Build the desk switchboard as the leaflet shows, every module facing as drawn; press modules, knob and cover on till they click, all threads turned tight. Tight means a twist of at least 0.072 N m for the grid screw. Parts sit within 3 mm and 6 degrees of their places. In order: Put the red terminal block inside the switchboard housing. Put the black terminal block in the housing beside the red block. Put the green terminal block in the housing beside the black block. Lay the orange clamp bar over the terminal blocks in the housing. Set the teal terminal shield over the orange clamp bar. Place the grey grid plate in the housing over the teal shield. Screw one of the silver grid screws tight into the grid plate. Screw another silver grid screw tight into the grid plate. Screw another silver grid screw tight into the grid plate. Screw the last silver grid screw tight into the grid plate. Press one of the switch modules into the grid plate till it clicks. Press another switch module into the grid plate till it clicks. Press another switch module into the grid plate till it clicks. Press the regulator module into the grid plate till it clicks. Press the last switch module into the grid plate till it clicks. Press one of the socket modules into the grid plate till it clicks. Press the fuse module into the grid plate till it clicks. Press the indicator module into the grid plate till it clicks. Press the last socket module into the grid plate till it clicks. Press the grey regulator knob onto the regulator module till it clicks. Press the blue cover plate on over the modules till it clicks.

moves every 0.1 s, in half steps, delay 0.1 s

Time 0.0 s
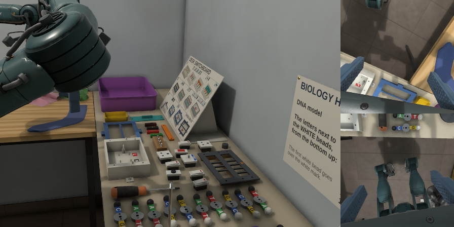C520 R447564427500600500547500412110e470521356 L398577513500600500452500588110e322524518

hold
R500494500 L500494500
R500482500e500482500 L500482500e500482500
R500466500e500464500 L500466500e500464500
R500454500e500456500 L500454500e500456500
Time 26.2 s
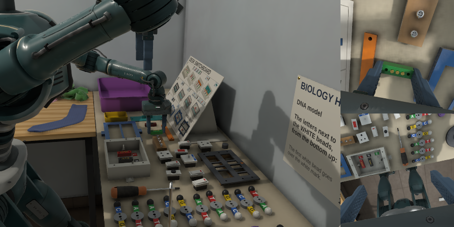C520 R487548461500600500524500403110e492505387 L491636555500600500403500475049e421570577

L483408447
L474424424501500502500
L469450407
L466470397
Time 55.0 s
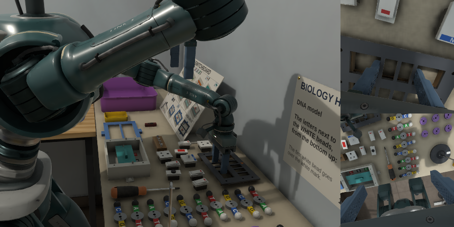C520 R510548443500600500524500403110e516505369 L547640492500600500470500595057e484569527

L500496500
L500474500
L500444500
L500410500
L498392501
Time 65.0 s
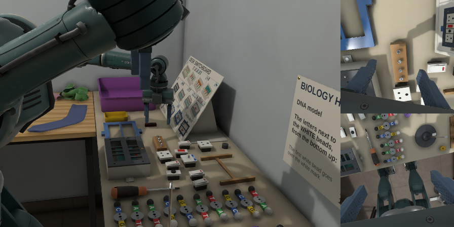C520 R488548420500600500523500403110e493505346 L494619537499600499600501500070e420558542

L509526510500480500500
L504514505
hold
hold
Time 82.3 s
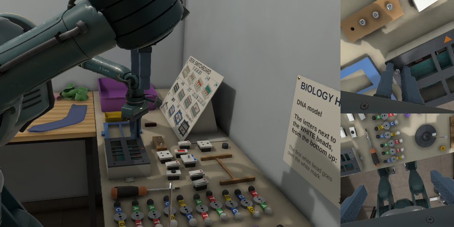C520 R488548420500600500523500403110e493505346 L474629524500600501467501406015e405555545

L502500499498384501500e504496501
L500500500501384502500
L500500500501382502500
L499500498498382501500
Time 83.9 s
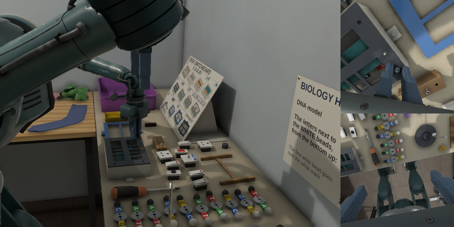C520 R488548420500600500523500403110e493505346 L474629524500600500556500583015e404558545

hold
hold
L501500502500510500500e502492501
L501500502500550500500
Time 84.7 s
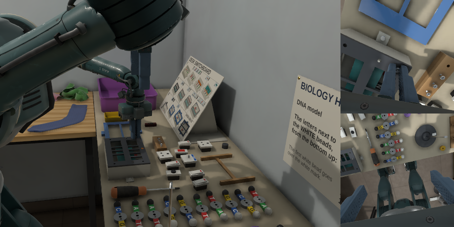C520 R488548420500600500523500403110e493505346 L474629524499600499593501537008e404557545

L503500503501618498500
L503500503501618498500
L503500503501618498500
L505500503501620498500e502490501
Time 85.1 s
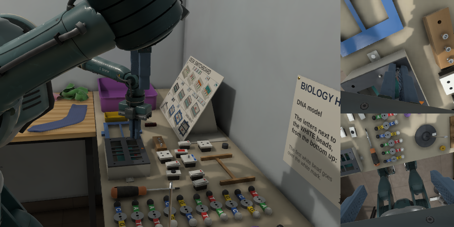C520 R488548420500600500523500403110e493505346 L473629524499600500587501451008e404557545

L505500503499620498500
L504500501499618498500
L506500500501618496500
L506500500499618496500
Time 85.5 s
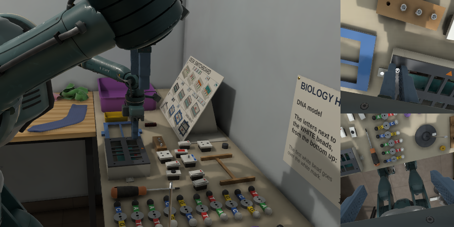C520 R488548420500600500523500403110e493505346 L473629524498600500516500401008e405555545

L506500500499620498500
L506500498499620498500
L506500498499618498500
L506500498499618498500
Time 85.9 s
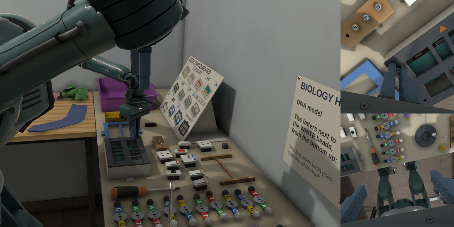C520 R488548420500600500523500403110e493505346 L473629525499600501433500426008e405555546

L505500496499620496500
L503500497499620498500e502490501
L503500497499618498500
L503500497498618499500
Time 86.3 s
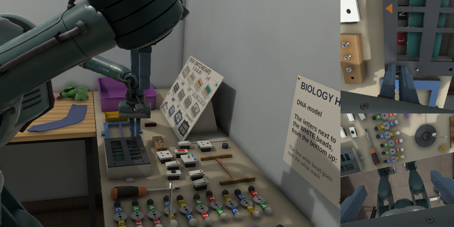C520 R488548420500600500523500403110e493505346 L474629525500600501400500506008e405554546

L503500497499620498500
L501500498499620498500
L501500498500618500500
L501500498500618500500
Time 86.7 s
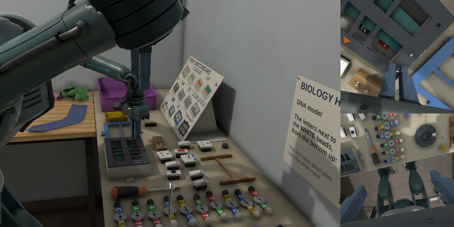C520 R488548420500600500523500403110e493505346 L474629525500600500443500582008e405554546

L499500498500610500500
L499500498499568498500
L500500500499524498500
L500500500500504500500
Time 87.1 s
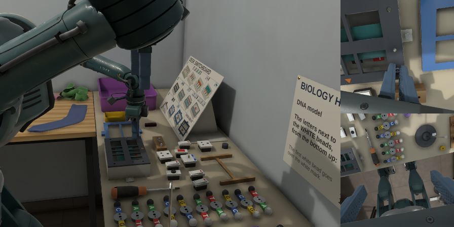C520 R488548420500600500523500403110e493505346 L474629524500600500513500599008e405554546

hold
hold
L500500500500500500510
L500500500500500500507
hold
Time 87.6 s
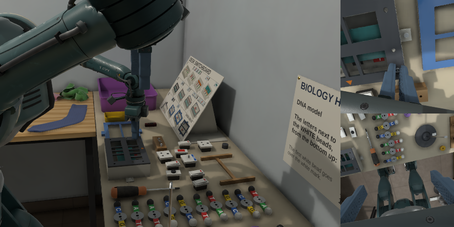C520 R488548420500600500523500403110e493505346 L474629524500600500515500599011e405554546

hold
L500500500500492500500
L500500500500450500500
L500500500500406500500
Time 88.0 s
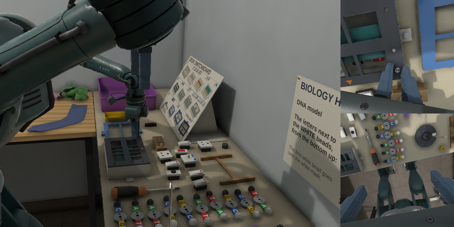C520 R488548420500600500523500403110e493505346 L474629524500600500512500599015e405554546

L500502500498386501500e502494501
L500502500498382501500
L498502501501382502500
L498502499501382502500
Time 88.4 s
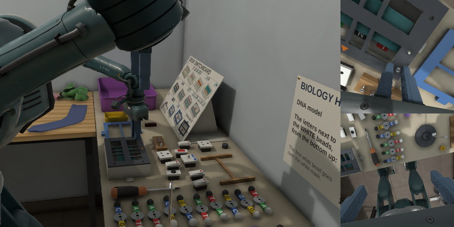C520 R488548420500600500523500403110e492505346 L474629524501600500438500578015e405553546

L499500498498382501500
L500500500498382501500
L501500502500382500500
L500500500500384500500
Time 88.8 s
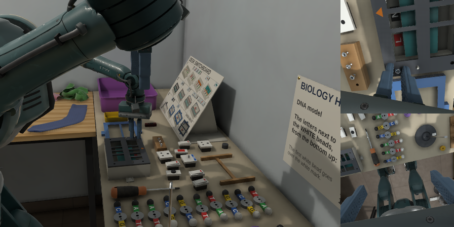C520 R488548420500600500523500403110e492505346 L474629524500600500400500500015e405554546

L500500500500384500500
L500500500500382500500
L502500499500382500500
L500500500500382500500
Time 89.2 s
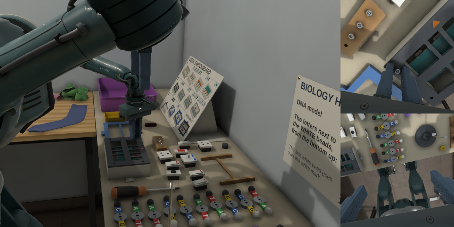C520 R488548420500600500523500403110e492505346 L474629524500600500437500422015e405555546

L500500500500382500500e502496499
L500502500498382501500
L500500500498384501500
L499500498501384502500
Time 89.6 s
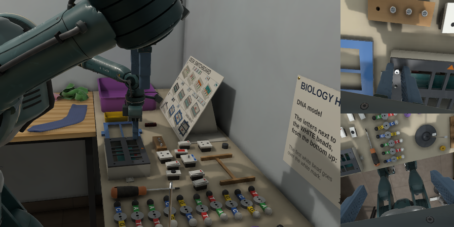C520 R488548420500600500523500403110e493504346 L474629524500600500522500402015e405555545

L500500500501382502500
L500500500500382500500
L498500501500382500500
L500500500498382501500
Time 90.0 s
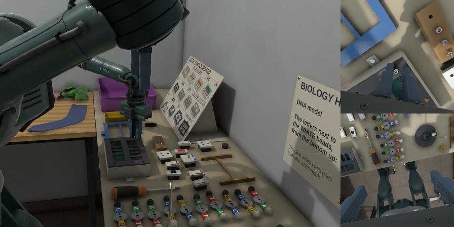C520 R488548420500600500523500403110e493505346 L474629524500600500590500456015e405556545

L500502500498382501500
L500500500500382500500e502500499
L499500498501384502500
L502500499498392501500
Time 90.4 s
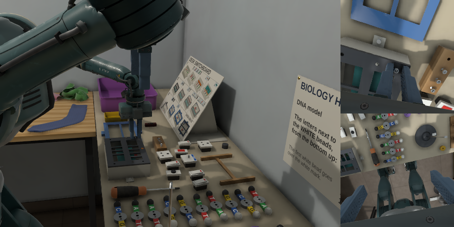C520 R488548420500600500523500403110e493505346 L474629524500600500590500543015e404557545

L502500501500432500500
L498500501500476500500
L500500500
hold
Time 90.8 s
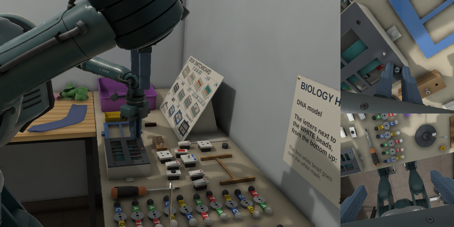C520 R488548420500600500523500403110e493505346 L474629524500600500556500583015e404558545

L500500500500500500485
hold
hold
hold
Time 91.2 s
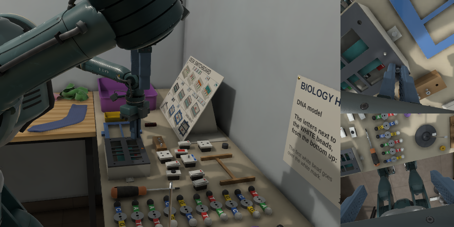C520 R488548420500600500523500403110e493505346 L474629524500600500556500583009e404557545

L501500502500510500500
L501500502500550500500
L501500502502594499500
L501500502502614499500e502494501
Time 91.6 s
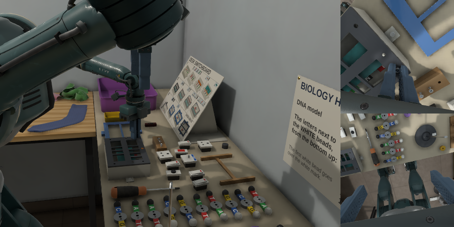C520 R488548420500600500523500403110e493505346 L474629524500600499569501572008e404557545

L501500502502618499500
L502500501501618498500
L502500501499618498500
L503500503499618498500
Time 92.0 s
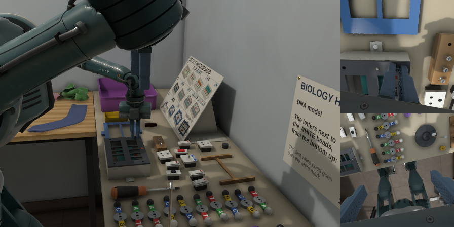C520 R488548420500600500523500403110e493505346 L473629524499600500600501494008e404557545

L503500503501620498500
L505500503501620498500e502492501
L505500503499618498500
L504500501499618498500
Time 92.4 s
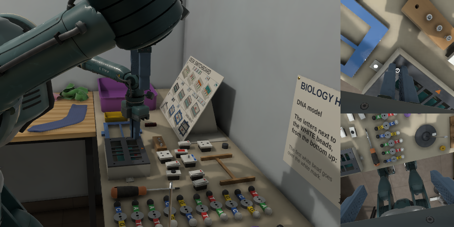C520 R488548420500600500523500403110e493505346 L473629524499600500557501418008e405556545

L504500501499620498500
L506500500499620498500
L506500500499620498500
L506500498499618496500
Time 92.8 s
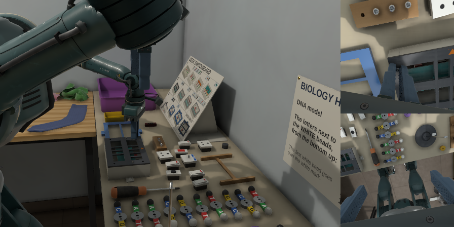C520 R488548420500600500523500403110e493505346 L473629524499600501472500404008e405555545

L506500498499618496500
L506500498499620498500e502492501
L505500496499620498500
L503500497499618498500
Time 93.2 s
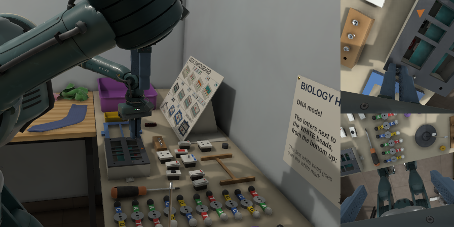C520 R488548420500600500523500403110e493505346 L473629525499600501407500462008e405555546

L503500497499618498500
L503500497499620498500
L503500497499620498500
L501500498499618498500
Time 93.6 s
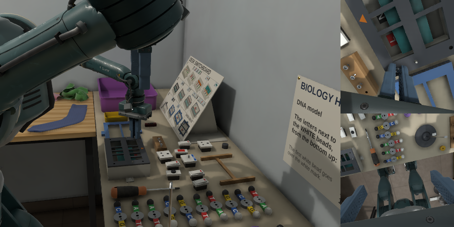C520 R488548420500600500523500403110e493505346 L474629525500600500413500549008e405554546

L501500498499618498500
L501500498499618498500e502492501
L499500498499610498500
L500500500500568500500
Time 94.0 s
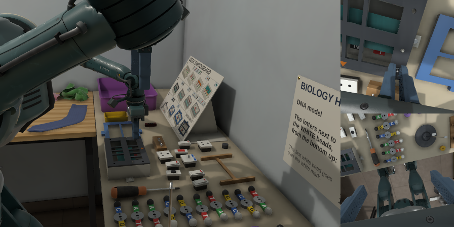C520 R488548420500600500523500403110e493505346 L474629524500600500484500599008e405553546

L500500500500524500500
hold
hold
L500500500500500500510
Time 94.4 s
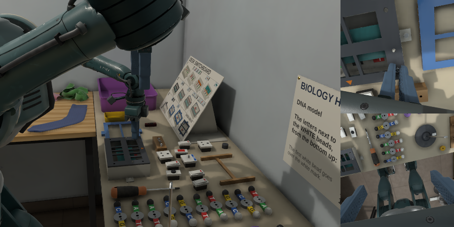C520 R488548420500600500523500403110e493505346 L474629524500600500515500599008e405553546

L500500500500500500507
hold
hold
L500500500500490500500
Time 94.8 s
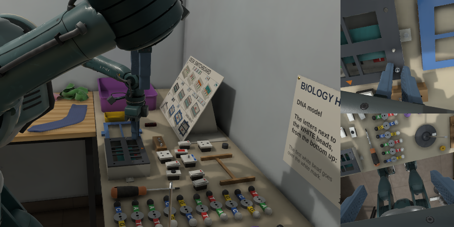C520 R488548420500600500523500403110e493505346 L474629524500600500515500599015e405553546

L500500500500450500500
L500500500500406500500
L500500500500386500500
L500502500498382501500
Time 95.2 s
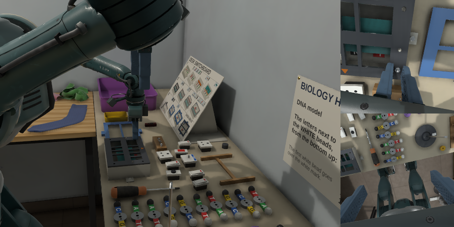C520 R488548420500600500523500403110e493505346 L474629524500600500478500597015e405553546

L500502500498382501500
L500502500500384500500
L500502500501384502500e500500500
L499500498498382501500
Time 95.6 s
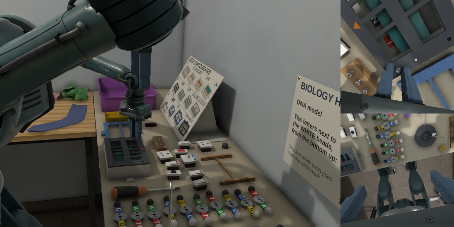C520 R488548420500600500523500403110e493505346 L474629524501600500410500544015e405554546

L499500498498382501500
L500500500500382500500
L500500500500382500500
L500500500500382500500
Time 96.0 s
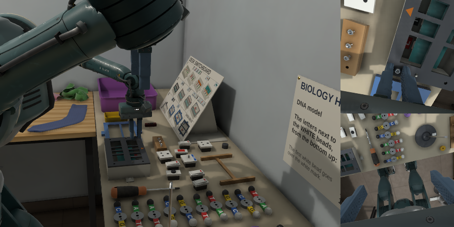C520 R488548420500600500523500403110e493505346 L474629524500600500410500457015e405555546

L500500500500382500500e502500499
L500500500498384501500
L500500500498384501500
L500502500500382500500
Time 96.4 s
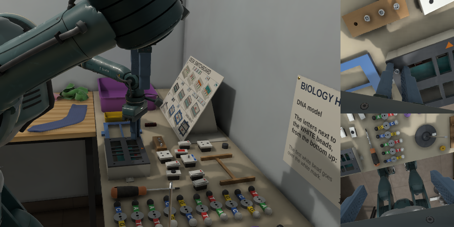C520 R488548420500600500523500403110e493505346 L474629524500600500477500403015e405555545

L500500500501382502500
L500500500499382502500e504496501
L500500500500382500500
L498500501500382500500
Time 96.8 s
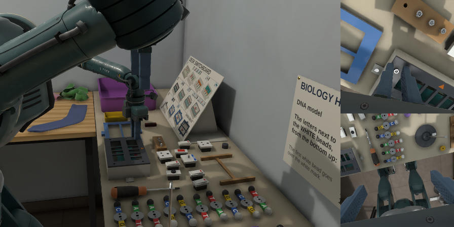C520 R488548420500600500523500403110e493505346 L474629524499600500562500422015e405556545

L500500500500382500500
L500502500499382502500
L502500499498384501500
L500500500500384500500
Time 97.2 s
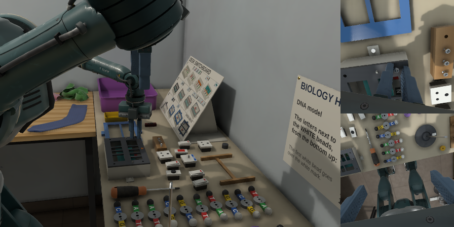C520 R488548420500600500523500403110e493505346 L474629524500600500600500500015e404556545

L500500500500382500500
L500502500498390501500
L500500500498432501500
hold
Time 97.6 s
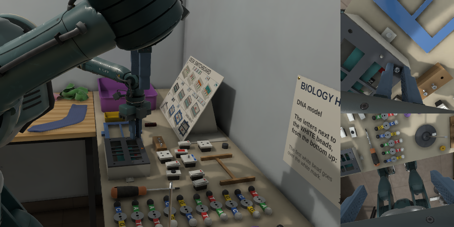C520 R488548420500600500523500403110e493505346 L474629524500600500565500576015e404557545

hold
L500500500500500500500
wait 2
L500500500500500500485
hold
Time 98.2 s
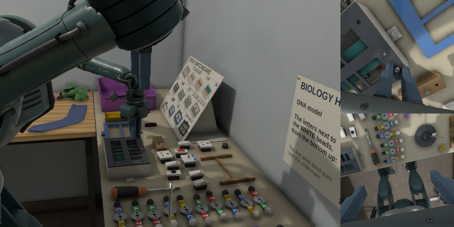C520 R488548420500600500523500403110e493505346 L474629524500600499556500583015e404558545

hold
hold
L501500502500508500500
L501500502502550499500
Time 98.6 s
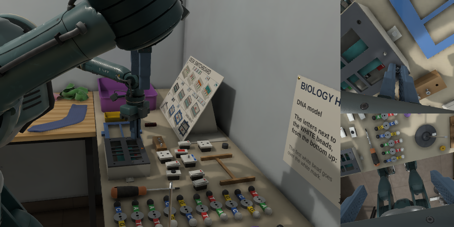C520 R488548420500600500523500403110e493505346 L474629524500600499556501583008e404558545

L501500502502594499500
L501500502502614499500e504492501
L501500502502618499500
L502500501501618498500
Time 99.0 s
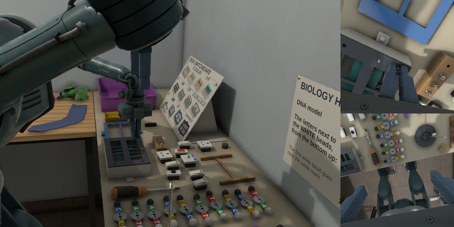C520 R488548420500600500523500403110e493505346 L474629524499600499593501537008e404557545

L502500501501616498500
L503500503499616498500
L503500503499618498500
L505500503501618498500
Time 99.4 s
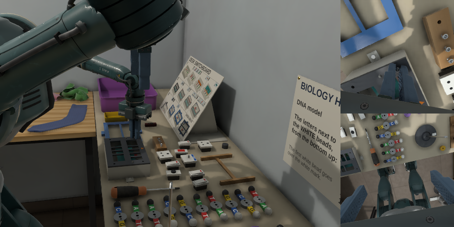C520 R488548420500600500523500403110e493505346 L473629524499600499587501451008e404556545

L504500501501618498500
L504500501501618498500e501492502
L504500501499618498500
L506500500499618498500
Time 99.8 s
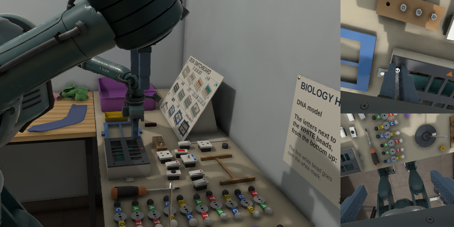C520 R488548420500600500523500403110e493505346 L473629524499600500515501401008e405556545

L506500500499618498500
L506500498499618496500
L506500498499618496500
L506500498499618498500
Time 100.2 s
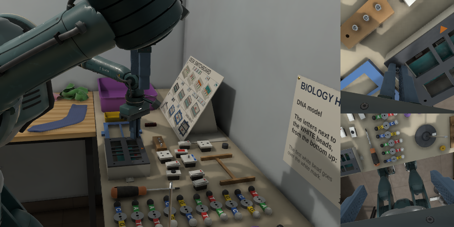C520 R488548420500600500523500403110e493505346 L473629525499600501432500426008e405555546

L503500497499618498500e504492501
L503500497499618498500
L503500497499618498500
L503500497499618498500
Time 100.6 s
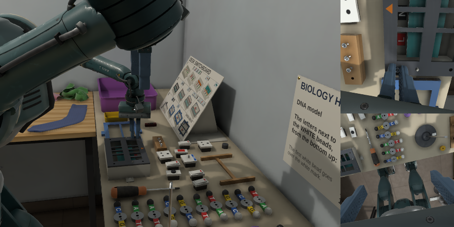C520 R488548420500600500523500403110e493505346 L474629525500600501400500507008e405554546

L503500497499618498500
L501500498499618498500
L501500498499618498500
L501500498499618498500
